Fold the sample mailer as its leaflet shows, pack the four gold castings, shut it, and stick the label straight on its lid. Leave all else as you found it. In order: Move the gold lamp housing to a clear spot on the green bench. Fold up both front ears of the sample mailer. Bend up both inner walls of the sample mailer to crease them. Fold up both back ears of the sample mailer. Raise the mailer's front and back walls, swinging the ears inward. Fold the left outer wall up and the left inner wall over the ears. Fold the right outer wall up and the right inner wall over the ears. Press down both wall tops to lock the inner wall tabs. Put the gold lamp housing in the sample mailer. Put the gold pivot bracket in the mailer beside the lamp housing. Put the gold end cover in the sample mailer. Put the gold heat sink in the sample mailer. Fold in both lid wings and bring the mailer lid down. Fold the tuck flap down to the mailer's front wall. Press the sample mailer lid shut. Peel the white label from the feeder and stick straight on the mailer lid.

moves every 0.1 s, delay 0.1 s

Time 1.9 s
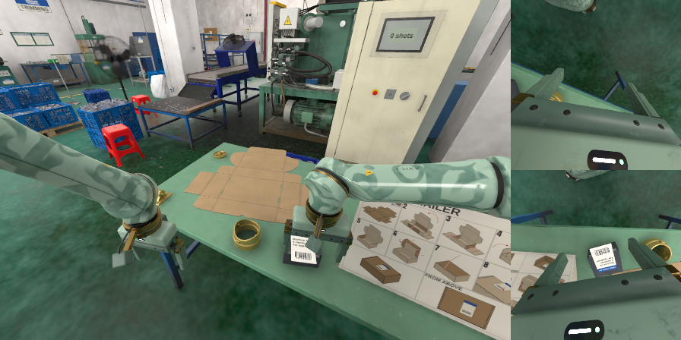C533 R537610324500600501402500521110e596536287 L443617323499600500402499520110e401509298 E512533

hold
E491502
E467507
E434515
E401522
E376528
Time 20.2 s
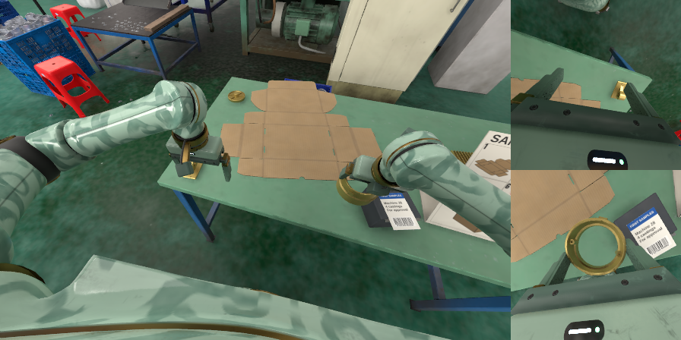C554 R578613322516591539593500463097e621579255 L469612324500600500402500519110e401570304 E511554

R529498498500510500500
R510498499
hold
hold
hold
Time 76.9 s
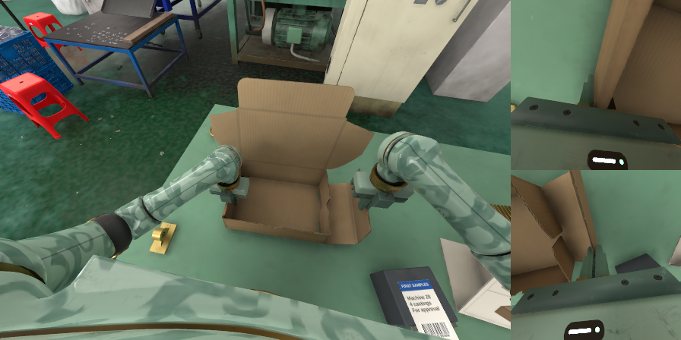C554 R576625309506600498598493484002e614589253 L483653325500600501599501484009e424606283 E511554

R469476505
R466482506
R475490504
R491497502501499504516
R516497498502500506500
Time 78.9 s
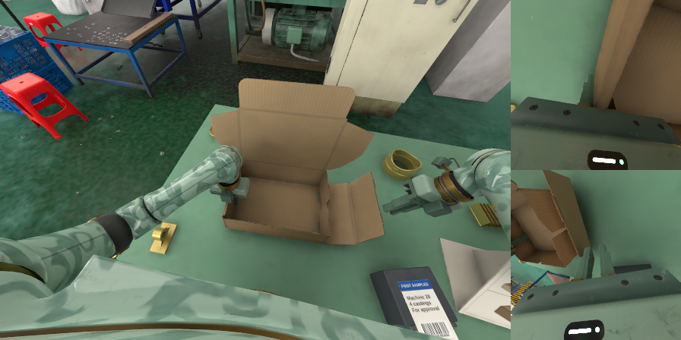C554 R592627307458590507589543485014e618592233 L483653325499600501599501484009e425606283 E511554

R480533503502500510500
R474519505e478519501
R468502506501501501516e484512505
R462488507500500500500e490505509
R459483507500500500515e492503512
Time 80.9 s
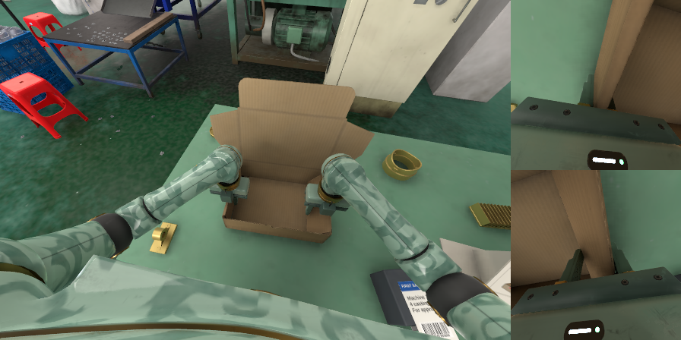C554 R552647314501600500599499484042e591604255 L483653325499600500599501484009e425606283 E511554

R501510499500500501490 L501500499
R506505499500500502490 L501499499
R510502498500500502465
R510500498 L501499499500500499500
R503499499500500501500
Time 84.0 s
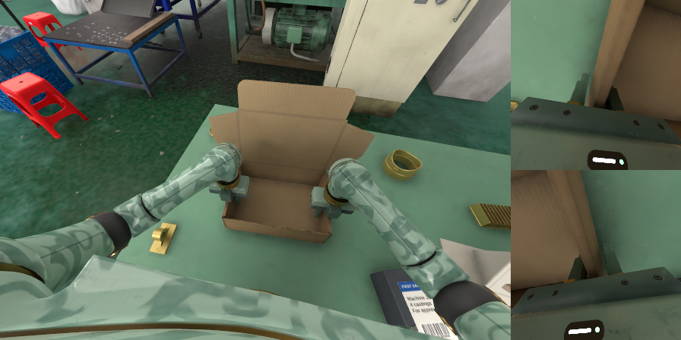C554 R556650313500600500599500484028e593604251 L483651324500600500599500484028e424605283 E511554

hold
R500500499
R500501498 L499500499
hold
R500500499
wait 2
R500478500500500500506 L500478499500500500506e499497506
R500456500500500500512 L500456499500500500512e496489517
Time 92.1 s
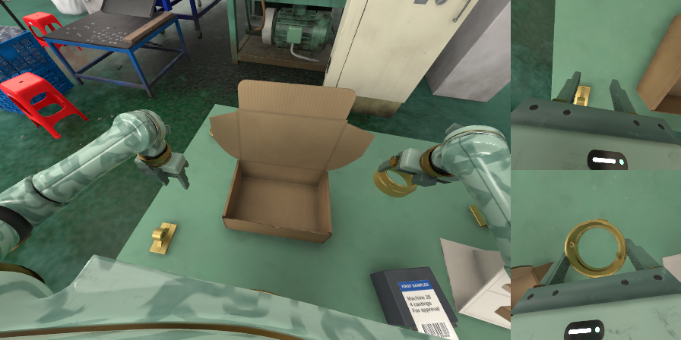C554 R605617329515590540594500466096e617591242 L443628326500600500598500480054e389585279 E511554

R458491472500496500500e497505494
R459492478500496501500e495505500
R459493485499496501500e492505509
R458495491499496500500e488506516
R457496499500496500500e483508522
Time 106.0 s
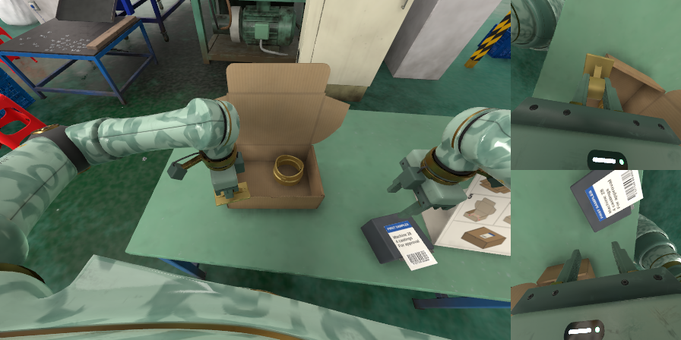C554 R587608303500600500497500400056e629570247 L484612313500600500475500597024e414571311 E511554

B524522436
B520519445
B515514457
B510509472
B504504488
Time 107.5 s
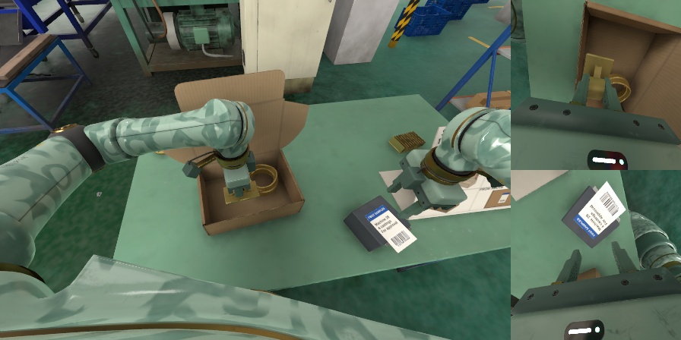C554 R587608303500600500497500400056e629570247 L493615316500600500475500597024e422572313 E511554

L549513514
L546512513
L529507507
L511502502
L501499500500499499500
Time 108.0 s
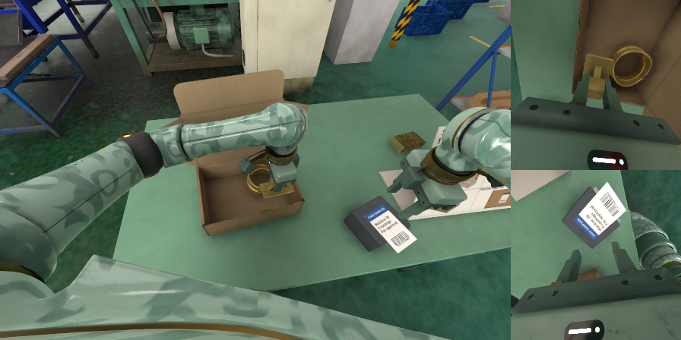C555 R587608303500600500497500400056e629570247 L516621323499600500474500597024e445577314 E511554

hold
hold
L500516500e500514491
L500532500e501525484
L500539499
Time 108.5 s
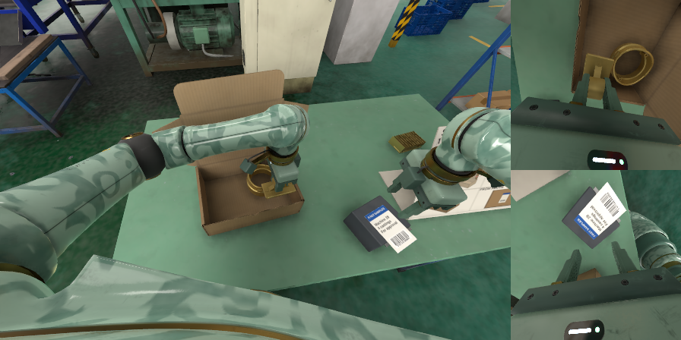C554 R587608303500600500497500400056e629570247 L516624323500600500473500596024e445580313 E511554

L500539500
L500539500
L500536499
L500524499
L500513500
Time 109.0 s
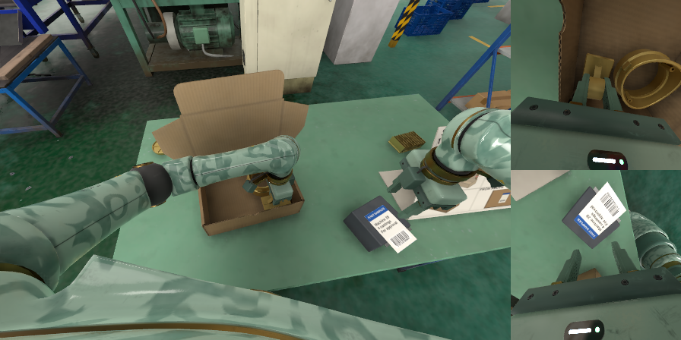C554 R587608303500600500497500400056e629570247 L516645323500600499473500596024e447591304 E511554

L500507500
L500505499
L500503499
hold
hold
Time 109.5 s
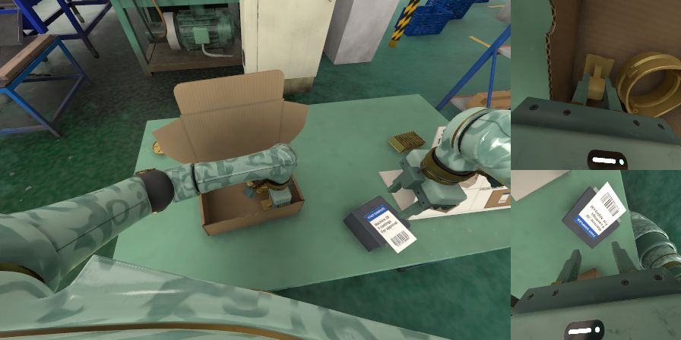C554 R587608303500600500497500400056e629570247 L516650323500600500474500596024e447593303 E511554

L499500500500500499518
hold
L500500500
hold
hold
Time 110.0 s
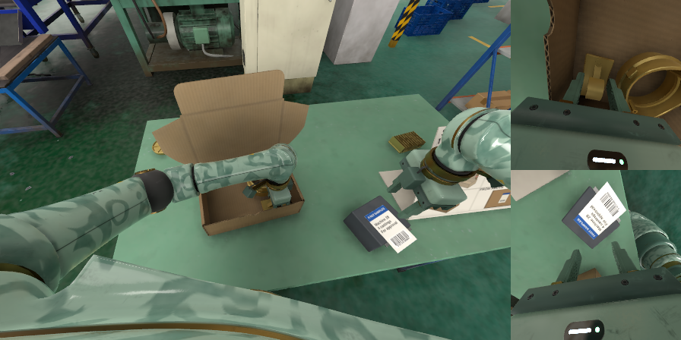C554 R587608303500600500497500400056e629570247 L516650323500600500474500596042e447593302 E511554

hold
L499481499
L499463499
L500456500
L499457500500500501514
L497461499
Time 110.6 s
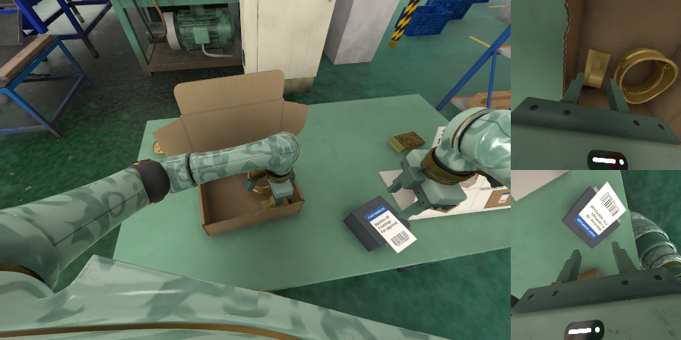C554 R587608303500600500497500400056e629570247 L516638323501600500474500596042e446588307 E511554

L494468499
L486477498500503500500e487489507
L476486498500507500500e478496502
L464494497500512500500e467499498
L455498496500518501500e458501494
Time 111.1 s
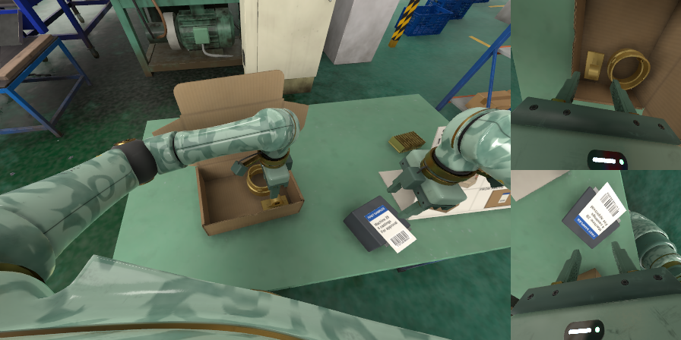C554 R587608303500600500497500400056e629570247 L510623322501600501478499598056e439580312 E511554

L450500496500521501500e453503489
L447502496500521501500e451503484
L445503496500521501500e450502479
L445503495500522501500e451500476
L445503495500522501500e452497473
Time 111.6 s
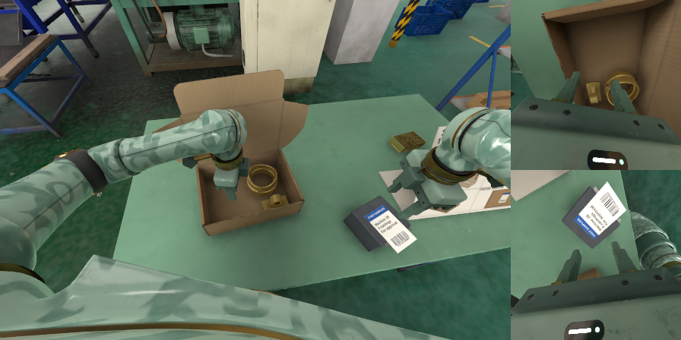C554 R587608303500600500497500400056e629570247 L484623320501600501514499599056e414582305 E511554

L445503495500521501500e453494469
L445503496500521501500e455490467
L446503496500521501500e458486466
L448504498500521501500e462483466
L450506500500522501500
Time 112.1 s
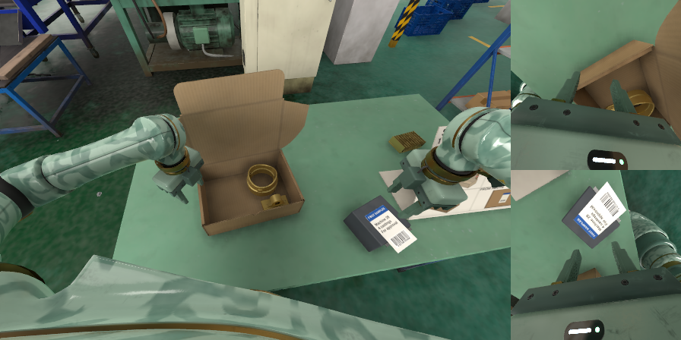C554 R587608303500600500497500400056e629570247 L455624318501600500552499586056e389577288 E511554

L450508502500522501500
L451509504500521501500
L453511507501521501500
L455513511501522501500
L459514515500522500500
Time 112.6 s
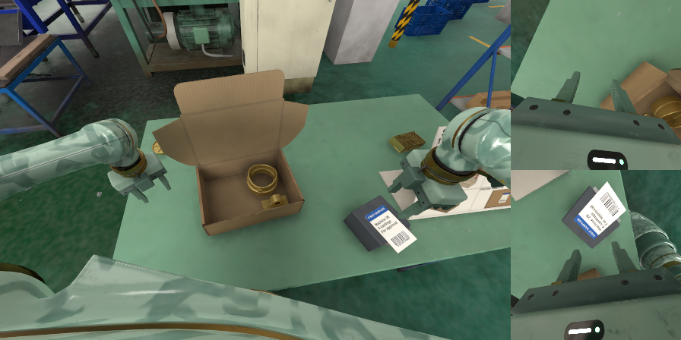C554 R587608303500600500497500400056e629570247 L428629319500600500581500559056e374564273 E511554

L464513519501521500500
L470510525505520502500
L475508531509518504500
L482505537511511503500
L488503542512504503500
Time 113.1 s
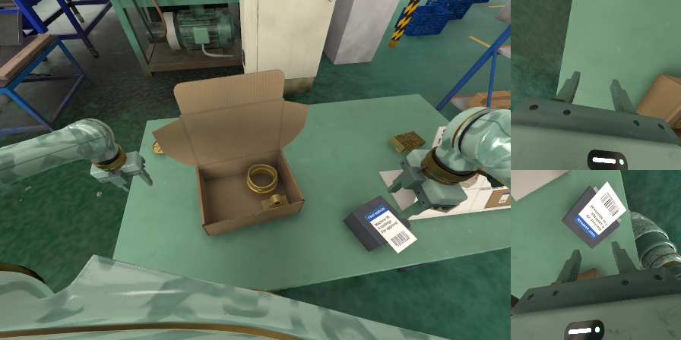C554 R587608303500600500497500400056e629570247 L409635331499600506597500525056e372561270 E511554

L494500547512501503500
L498498551512500503500
L500497554512500503500
L502497556512500502500
L503497557512499502500
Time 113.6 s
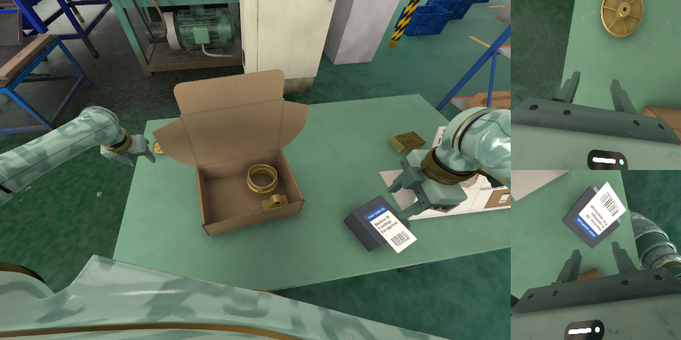C554 R587608303500600500497500400056e629570247 L405636357494596526598500521056e380573277 E511554

L503497557512499503500
L502496556509500502500
L502496552505500501500
L503497533
L504498512
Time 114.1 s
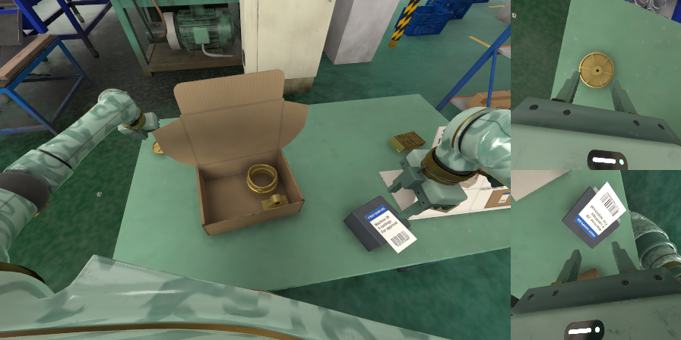C554 R587608303500600500497500400056e629570247 L405635386492591540598500521056e396580294 E511554

hold
hold
hold
hold
L501499500
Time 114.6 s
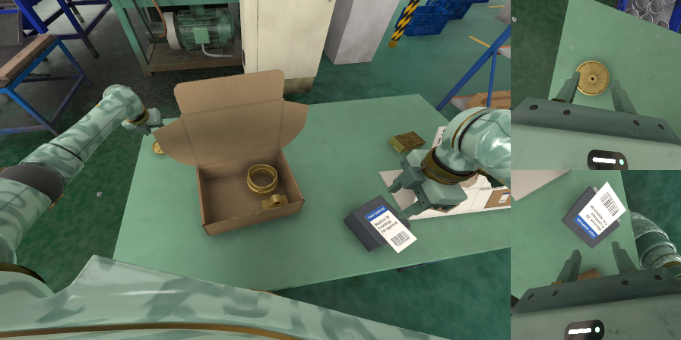C554 R587608303500600500497500400056e629570247 L406635389491591541598500521056e399580296 E511554

L501499500
hold
hold
L500509499
L499519498
L498524498
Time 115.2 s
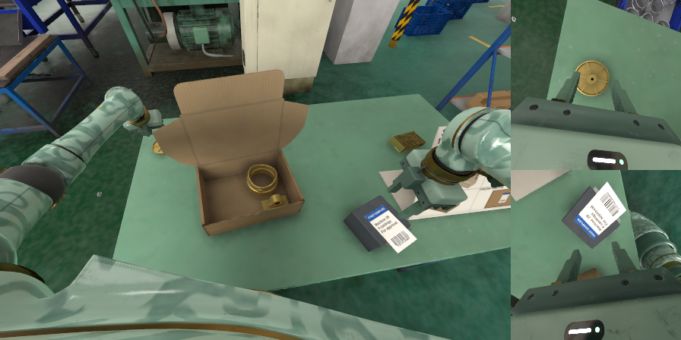C554 R587608303500600500497500400056e629570247 L406637389491591541598500521056e399580296 E511554

L498523498
L499521498
L500520499
L501516500
L500510500
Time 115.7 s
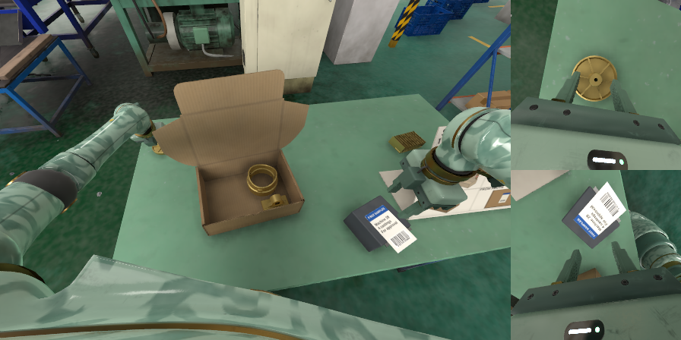C554 R587608303500600500497500400056e629570247 L406649389491591541598500521056e403584296 E511554

L500504499
L500501499
hold
L500500500500499500460
L500500500500499500460
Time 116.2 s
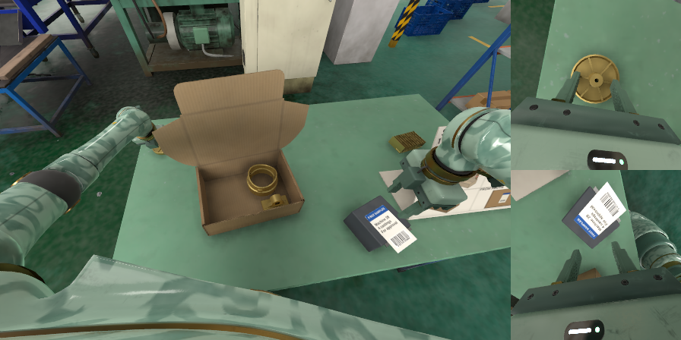C554 R587608303500600500497500400056e629570247 L406651389491591541598500521056e404584296 E511554

L500500499500500500460
L500500499500500500476
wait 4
L499500499
hold
hold
hold
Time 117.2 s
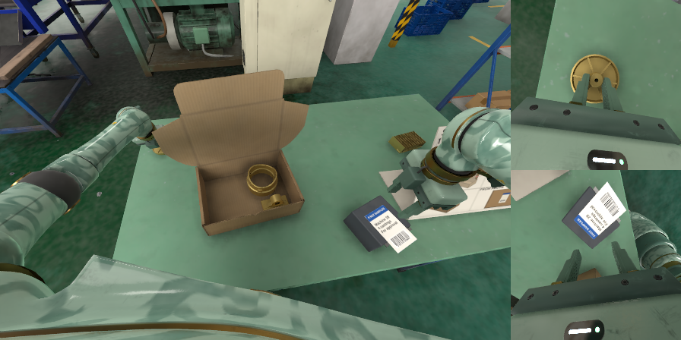C554 R587608303500600500497500400056e629570247 L405651388491591541598500522024e404585296 E511554

L499491500
L499481497
L499471485
L497466471e467494473
L498469462
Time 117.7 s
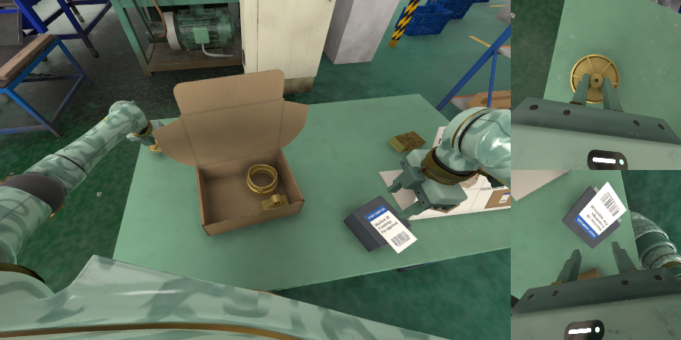C555 R587608303500600500497500400056e629570247 L405643384490591541598500522024e398583293 E511554

L500476458499500499500
L502482454494500498500
L503485449490500498500
L504488445488500497500
L505489443487500497500
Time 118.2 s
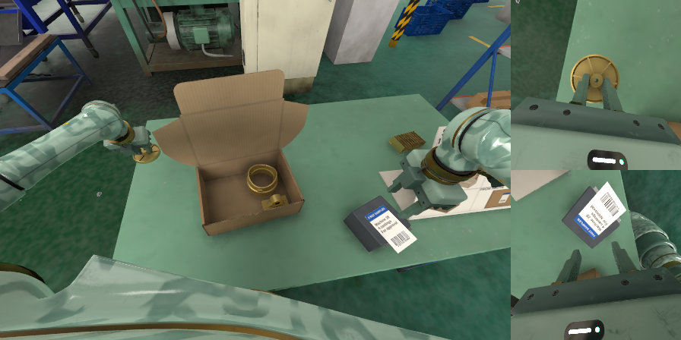C555 R587608303500600500497500400056e629570247 L406632360492594533597500522024e381574277 E511554

L506489444487499497500
L508490446487499497500
L513490450488500497500
L518489454490500498500
L523490461493499499500
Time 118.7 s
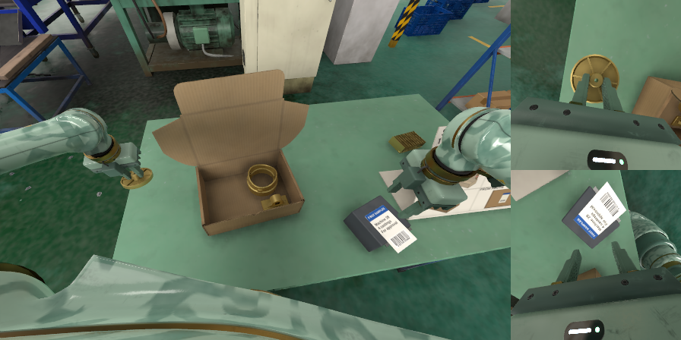C554 R587608303500600500497500400056e629570247 L411626332497599513597500523024e370556269 E511554

L529491467497499499500
L534491474
L539491480
L542493487
L544495494500499500500
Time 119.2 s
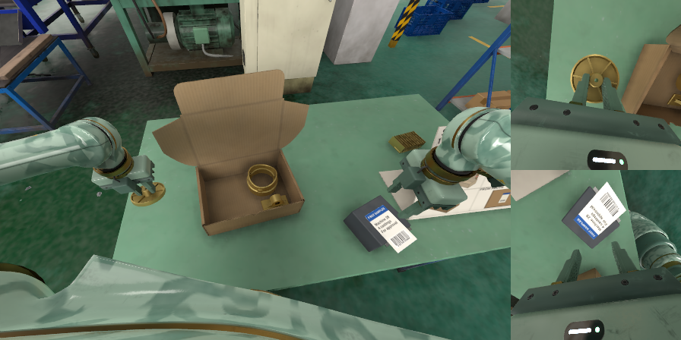C554 R587608303500600500497500400056e629570247 L428622317498600509597500524024e371556270 E511554

L545496502501499500500
L545497510503499500500
L544499517508499501500e539535529
L544501523512499503500
L545502527514499503500
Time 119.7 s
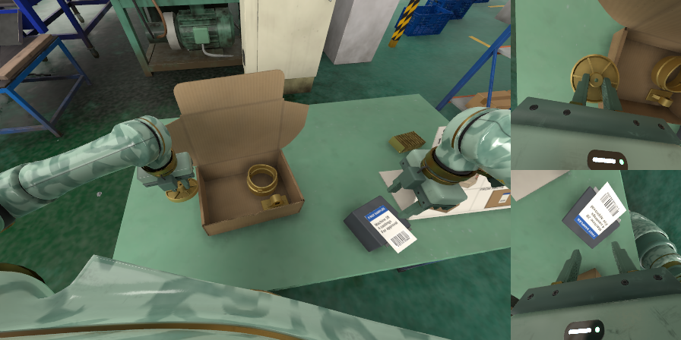C555 R587608303500600500497500400056e629570247 L452621322495599516597500526024e387578284 E511554

L546502530514499503500
L546501531514500503500
L543501529514500503500e548519515
L527501518509500502500
L509500506
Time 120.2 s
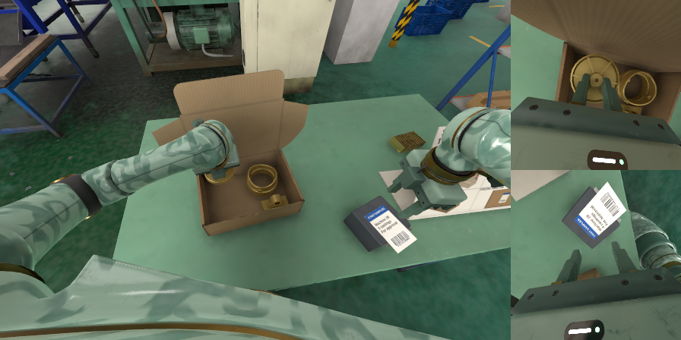C555 R587608303500600500497500400056e629570247 L476622337489591539596501526024e413590297 E511554

hold
hold
hold
hold
L500516500
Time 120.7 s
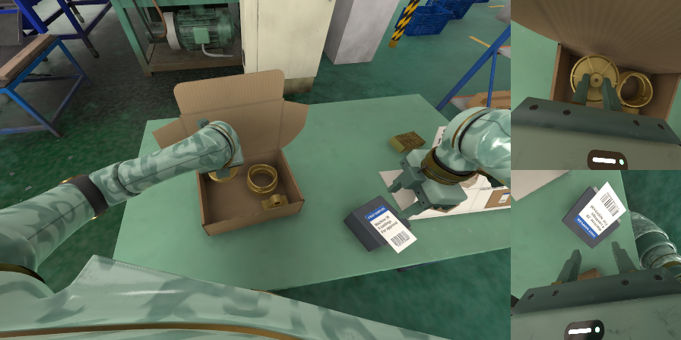C554 R587608303500600500497500400056e629570247 L477622338489591541597500526024e415591298 E511554

L500532500
L500539499
L500539499
L500539499
L500536499
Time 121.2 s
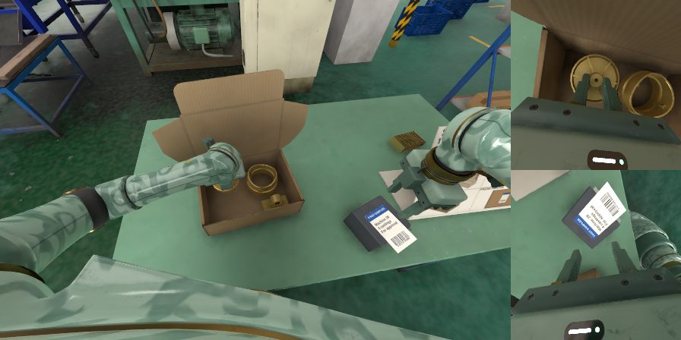C554 R587608303500600500497500400056e629570247 L477640338488591540596501526024e415595293 E511554

L500525500
L500513499500500499500
L500507499
L499505499
L500503500
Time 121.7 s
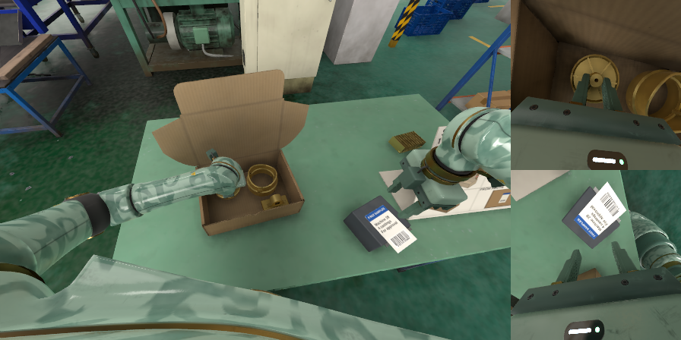C554 R587608303500600500497500400056e629570247 L477650338489591541596500526024e415597290 E511554

hold
L500500500
hold
L500500500500500500518
hold
hold
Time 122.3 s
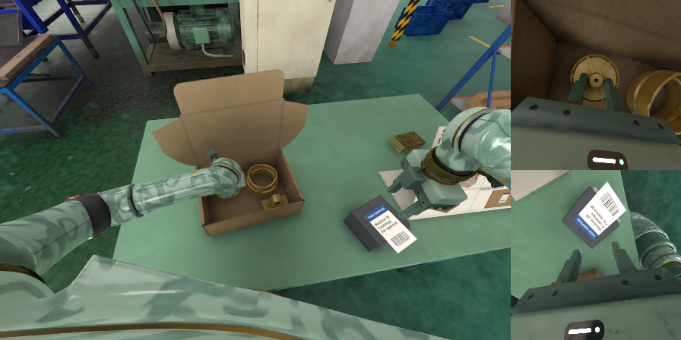C554 R587608303500600500497500400056e629570247 L477651338489591541596500526042e416597290 E511554

hold
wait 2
L499481499
L499461499
L499453500
L500453500500498500500
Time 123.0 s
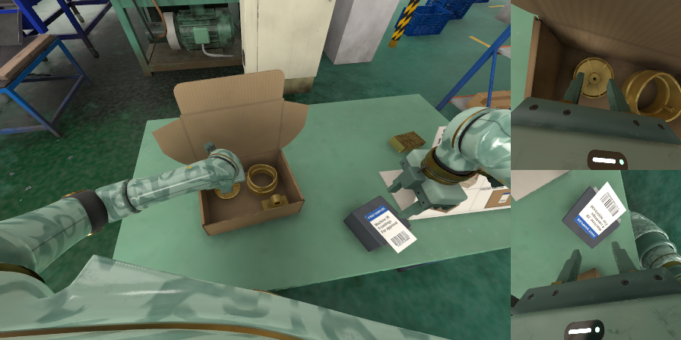C554 R587608303500600500497500400056e629570247 L477640338489591541596500526042e415596291 E511554

L500456499498489497500
L500460498496479494540e508485520
L500464495495474493540e501465533
L499465492494473492540e493447539
L498465489494472492518e490439536
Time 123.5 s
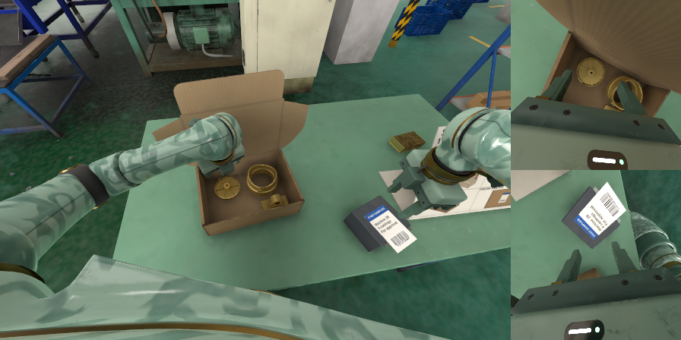C554 R587608303500600500497500400056e629570247 L477619336486594532584494554095e416587301 E511554

L497464487494472493500e492444527
L497464485493472493500
L498463484493473492500
L499462484494473492500
L499462484494472492500
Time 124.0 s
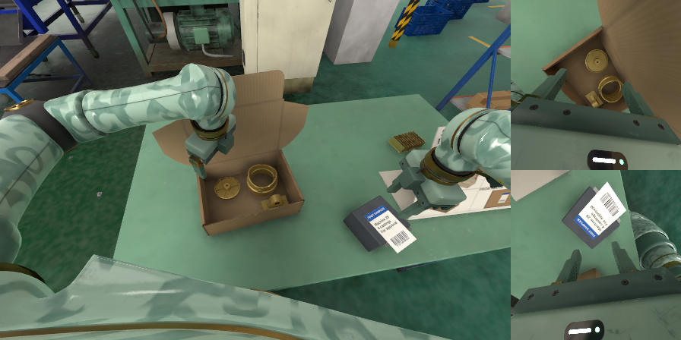C554 R587608303500600500497500400056e629570247 L476600330488598516545491589100e412560314 E511554

L499462484494472492500
L499462484494473492500
L499462484494473492500e490470497
L499465485494474493500e489473495
L499478490496484496500e495484497
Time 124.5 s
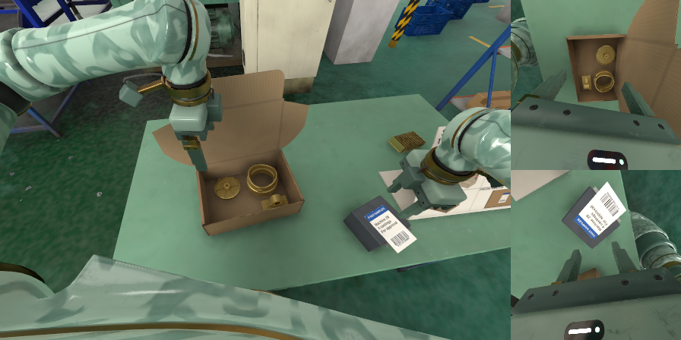C554 R587608303500600500497500400056e629570247 L475579322498600503494497600100e407540315 E511554

L500491496e498494499
L500499499499499500500
hold
hold
B501495495
